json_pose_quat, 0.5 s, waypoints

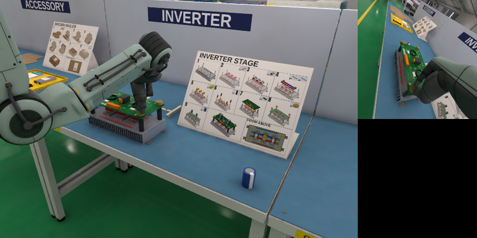R 491 12 131, 2 4 -100, 60 80 5, 0, tips 18 46 146, 22 68 148, 8 54 76, -13 52 68. Base. Camera -118 -542 517, 74 49 -46, 55 -84 0
{"arm": {"position": [0.491, 0.012, 0.131], "rotation": [0.005, 0.314, 0.949, 0.023], "gripper": 0.000, "thumb": [0.018, 0.046, 0.146], "index": [0.022, 0.068, 0.148], "middle": [0.008, 0.054, 0.076], "ring": [-0.013, 0.052, 0.068]}, "base": [0.000, 0.000, 0.000]}

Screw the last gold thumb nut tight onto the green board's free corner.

{"arm": {"position": [0.490, 0.013, 0.125], "rotation": [0.004, 0.314, 0.949, 0.022], "gripper": 0.025, "thumb": [0.020, 0.024, 0.149], "index": [0.019, 0.087, 0.150], "middle": [0.008, 0.053, 0.089], "ring": [-0.013, 0.048, 0.080]}}
